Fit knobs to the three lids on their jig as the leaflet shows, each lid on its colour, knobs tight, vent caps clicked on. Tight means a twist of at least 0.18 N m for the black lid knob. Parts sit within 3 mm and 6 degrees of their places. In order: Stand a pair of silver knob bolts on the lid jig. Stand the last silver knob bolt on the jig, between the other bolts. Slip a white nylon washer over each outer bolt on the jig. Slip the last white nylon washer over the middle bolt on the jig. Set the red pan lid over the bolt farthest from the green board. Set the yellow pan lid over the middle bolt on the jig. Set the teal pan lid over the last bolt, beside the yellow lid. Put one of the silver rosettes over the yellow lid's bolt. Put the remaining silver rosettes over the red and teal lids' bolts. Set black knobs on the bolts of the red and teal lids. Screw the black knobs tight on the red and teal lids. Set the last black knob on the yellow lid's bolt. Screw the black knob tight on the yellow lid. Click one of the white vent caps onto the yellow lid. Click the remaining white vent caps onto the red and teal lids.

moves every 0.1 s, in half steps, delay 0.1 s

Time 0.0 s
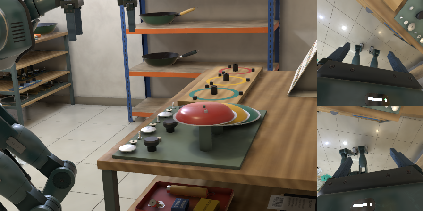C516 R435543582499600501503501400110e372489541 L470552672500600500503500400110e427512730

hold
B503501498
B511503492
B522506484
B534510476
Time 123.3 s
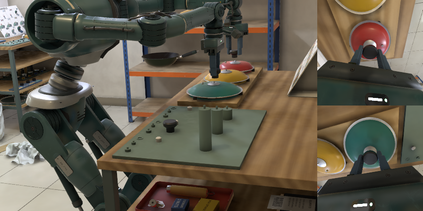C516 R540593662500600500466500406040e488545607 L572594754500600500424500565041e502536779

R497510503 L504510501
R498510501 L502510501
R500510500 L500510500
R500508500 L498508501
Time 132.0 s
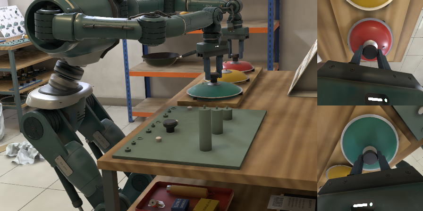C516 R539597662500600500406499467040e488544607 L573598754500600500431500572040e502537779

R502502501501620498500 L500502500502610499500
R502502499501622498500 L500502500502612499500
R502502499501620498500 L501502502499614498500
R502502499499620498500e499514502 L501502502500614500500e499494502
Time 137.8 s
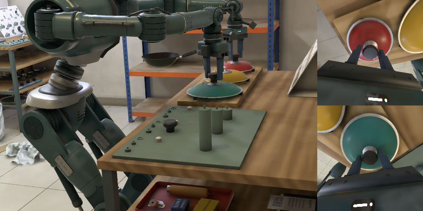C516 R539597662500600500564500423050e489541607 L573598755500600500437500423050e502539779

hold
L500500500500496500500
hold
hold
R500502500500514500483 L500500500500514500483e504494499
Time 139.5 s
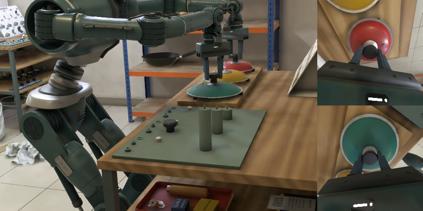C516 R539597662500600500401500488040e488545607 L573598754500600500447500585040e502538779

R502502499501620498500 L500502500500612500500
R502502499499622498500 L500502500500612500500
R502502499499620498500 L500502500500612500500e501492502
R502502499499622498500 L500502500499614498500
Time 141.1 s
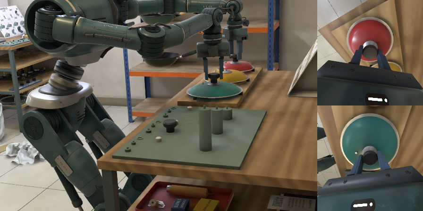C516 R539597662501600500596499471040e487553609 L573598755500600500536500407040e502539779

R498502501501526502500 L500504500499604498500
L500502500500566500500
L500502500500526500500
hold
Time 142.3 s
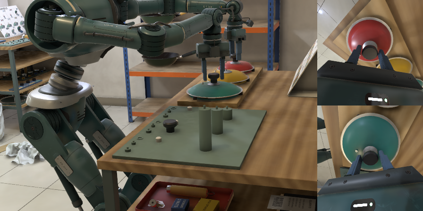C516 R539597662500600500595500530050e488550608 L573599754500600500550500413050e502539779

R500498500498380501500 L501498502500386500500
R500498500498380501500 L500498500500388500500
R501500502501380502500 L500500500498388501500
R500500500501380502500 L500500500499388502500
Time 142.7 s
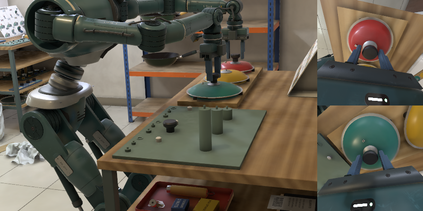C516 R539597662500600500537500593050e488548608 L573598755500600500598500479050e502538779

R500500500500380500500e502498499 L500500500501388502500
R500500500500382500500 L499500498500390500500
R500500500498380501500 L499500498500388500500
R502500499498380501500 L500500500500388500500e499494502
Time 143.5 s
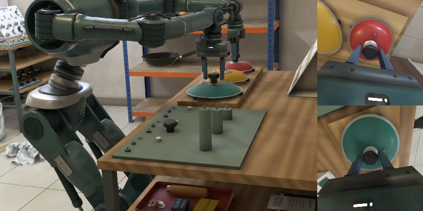C516 R539597662500600500401500516050e488545607 L573598754500600500512500599050e502538779

R500500500498382501500 L500500500500388500500
R500500500501382502500 L500500500500388500500
R500500500501380502500 L500500500500388500500
R500500500498380501500 L500502500501388502500e502496499
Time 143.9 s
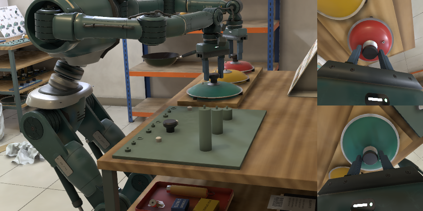C516 R539597662500600500425500434050e488543607 L573598755500600500434500575050e502539779

R500500500498380501500 L500500500499388502500
R500500500500380500500e502502501 L500498500498388501500
R500500500501380502500 L500500500500388500500
R500500500499380502500 L500502500500388500500
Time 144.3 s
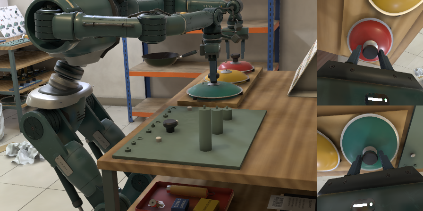C516 R539597662500600500504500400050e488543606 L573598755500600500400500503050e502538779

R500500500498388501500 L500500500501388502500
R500500500500430500500 L500500500499388502500
R500500500500474500500 L500500500498396501500
L500500500500434500500
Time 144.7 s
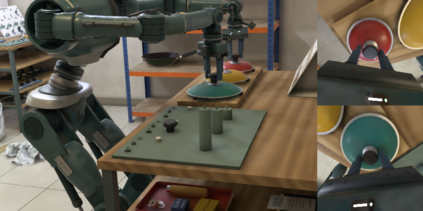C516 R539597662500600500563500423050e489542607 L573598754500600500430500428050e502539779

L500500500500476500500
L499500498500496500500
L500500500
R500500500500502500483 L500500500500502500483
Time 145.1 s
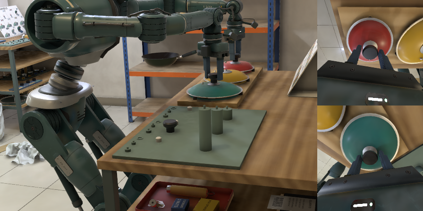C516 R539597662500600500564500423050e489542607 L573598754500600500446500416050e502539779

R500502500500514500500 L500502500500514500500e502494499
R500502500500532500500 L500502500500532500500
R500502500500568500500 L500502500500564500500
R500502500502602499500 L500502500500594500500
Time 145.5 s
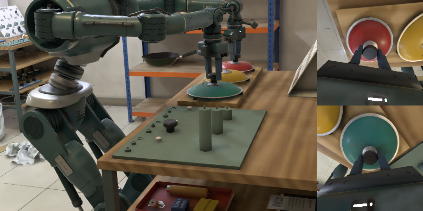C516 R539597662500600500549500413040e489542607 L573599755500600500432500426041e502538779

R500502500501618498492e499512496 L500502500502610499491
R500502500499618498500 L500502500501612498500e501498502
R500502500502620499500 L500502500499614498500
R502502499502620499500 L500502500500612500500
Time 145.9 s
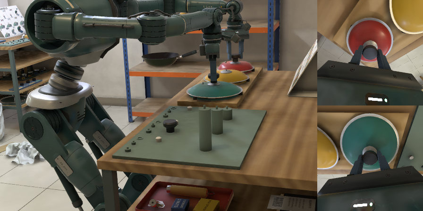C516 R539597662500600499467499406040e488543607 L573599755500600500400500498041e502538779

R502502499502620499500 L500502500500610500500
R502502499499620498500 L500502500500612500500
R502502499499620498500 L500502500499614498500
R502502499501620498500 L500502500499612498500
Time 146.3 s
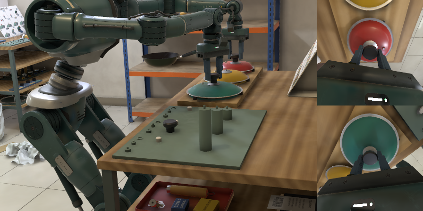C516 R539597662499600500406499466040e488544607 L573599755500600500431500572041e502538779

R502502499501620498500 L500502500502612499500
R502502499499620498500e499514502 L500502500502612499500e501494498
R502502499499620498500 L500502500500612500500
R502502499499620498500 L500502500500612500500
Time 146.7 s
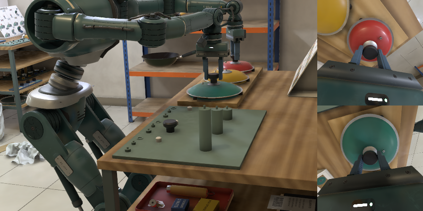C516 R539597663499600500414500552040e488546607 L573599755500600500506500600041e502538779

R502502499499620498500 L500502500500612500500
R502504499499620498500 L500502500500612500500
R501504498501622498500 L500502500500614500500
R501504498499620498500 L500502500500612500500
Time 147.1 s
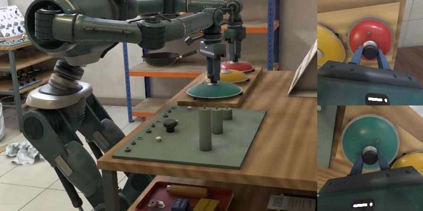C516 R539597663500600500487500599040e488548607 L573599755500600500578500562041e502538779

R501504498500620500500 L500502500500610500500
R501504498500620500500 L500502500500612500500e501492502
R499504498499620498500 L500502500500612500500
R499504498499620498500 L500502500500612500500
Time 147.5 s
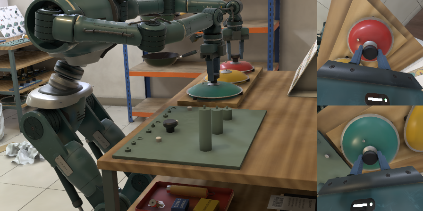C516 R539597663500600501568500573040e488550608 L573599755500600500599500485041e502538779

R499504498500622500500e498518507 L500502500500614500500
R499504498501620502500 L500502500500612500500
R500504500500620500500 L500502500500612500500
R500504500500612500500 L500502500502612499500
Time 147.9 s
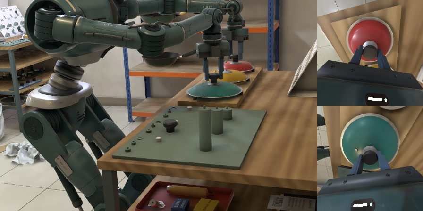C516 R539597662500600500600500493040e487553609 L573599755500600500555500417041e502538779

R500504500500572500500 L500502500502612499500
L500502500500606500500
L500502500500566500500
L500502500500526500500
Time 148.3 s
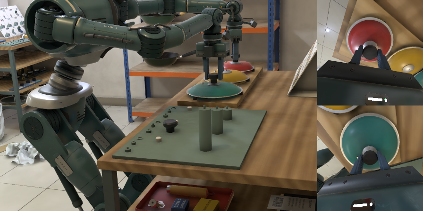C516 R539597662500600500588500452040e487553609 L573599755500600500482500402041e502539779

hold
hold
R500500500500500500500
hold
hold
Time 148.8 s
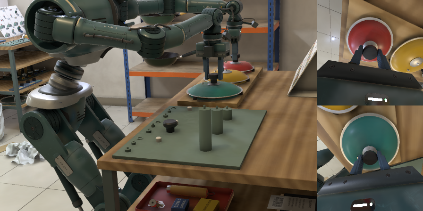C516 R539597662500600500588500452040e487553609 L573599755500600500477500403041e502539779

hold
R500502500500486500510 L500502500500486500510
R500504500501466502500 L500502500500466500500
R500502500501432502500 L502500499500434500500
R500500500500402500500 L500500500500406500500
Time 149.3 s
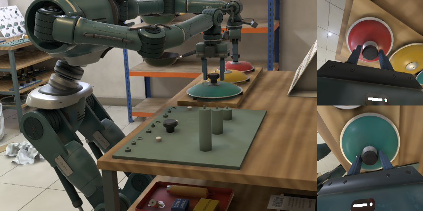C516 R539598662500600500597500476050e487553609 L573599755500600500503500400051e502539779

R500498500500386500500 L500500500498392501500
R500498500498384501500 L500498500498388501500
R500498500498384501500 L500498500499386502500
R500500500499386502500 L500498500501388502500
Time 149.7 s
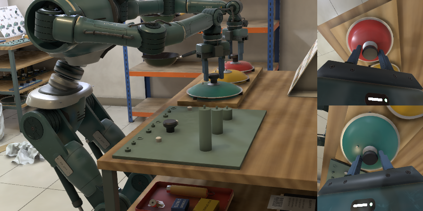C516 R539597662500600500582500557050e488550608 L573599755500600500575500434051e502539779

R500500500501384502500 L502498499500388500500
R501500502500384500500 L500500500500390500500e501492502
R500498500500384500500 L500500500500390500500
R500500500498384501500 L500500500500388500500
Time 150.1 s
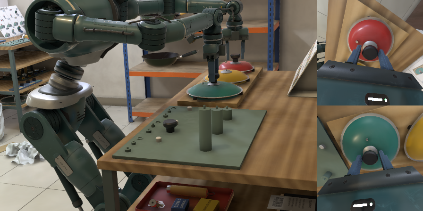C516 R539597663500600500510500599050e488547607 L573599755500600500599500510051e502538779

R500500500498384501500 L500500500498388501500
R500500500501384502500e499500498 L500500500498386501500
R500500500501382502500 L500500500501386502500
R500500500500382500500 L500500500501388502500
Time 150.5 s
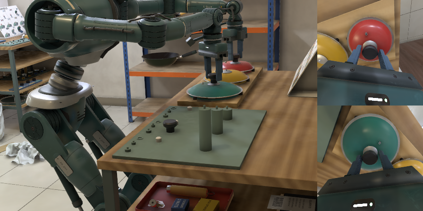C516 R539597662500600500431500573050e488546607 L573599755500600500559500580051e502539779

R500500500498384501500 L500500500500388500500
R500500500498384501500 L500500500500386500500
R500500500501384502500 L500500500500388500500
R500500500501384502500 L500500500498388501500
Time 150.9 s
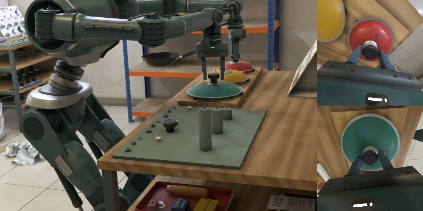C516 R539597663500600500400500495050e488544607 L573599754500600500480500598051e502539779

R500500500498384501500 L500500500498388501500
R500500500498382501500 L500500500501386502500e502494499
R500500500498384501500 L500500500501390502500
R500500500501384502500 L502500499500388500500
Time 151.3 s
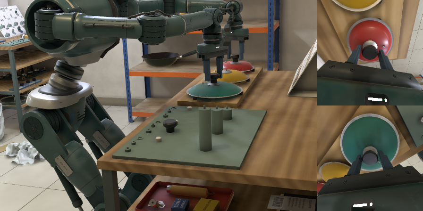C516 R539597662500600500439500421050e488543607 L573599754500600500414500552051e502539779

R500500500501384502500 L500502500500388500500
R502500499498384501500 L500500500498386501500
R500500500498386501500e501502504 L498500501499388502500
R500500500499392502500 L498500501501388502500
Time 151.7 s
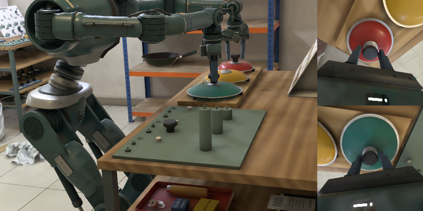C516 R539597662500600500519500402050e489542607 L573599755500600500404500471051e502539779

R500500500500430500500 L500500500501388502500
L502500499500396500500
R500500500500496500500 L500500500500434500500
L500500500500476500500
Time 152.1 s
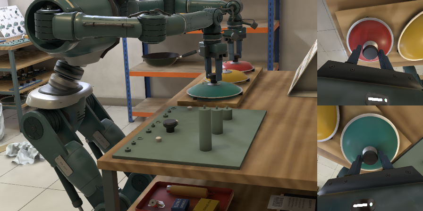C516 R539597662500600500549500413050e489542607 L573599755500600500444500417051e502540779

L500500500
hold
R500500500500500500460 L500500500498500501460
R500500500500500500460 L500500500500500500460
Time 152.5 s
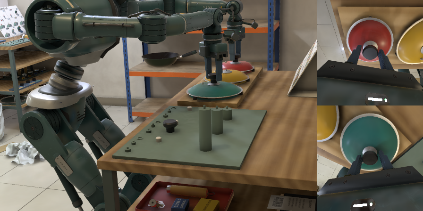C516 R539597662500600500549500413047e489542607 L573599755500600500446500416048e502540779

R500500500500500500460 L500500500500500500460
R500500500500500500490 L500500500500500500460
R500502500500500500490 L500502500
R500508500500500500490 L500510500
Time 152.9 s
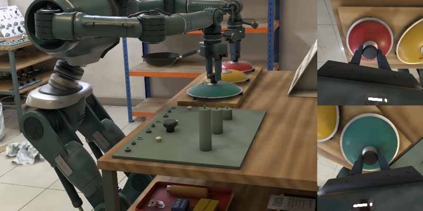C516 R539597662500600500549500413040e489542607 L573599755500600500446500416040e502540779

R500516500500508500500 L500516500500508500500
R500518500500550500500 L500518500500548500500e502498499
R500518500501594502500 L500518500500594500500e502498499
R500518500501616502500 L500518500501614502500
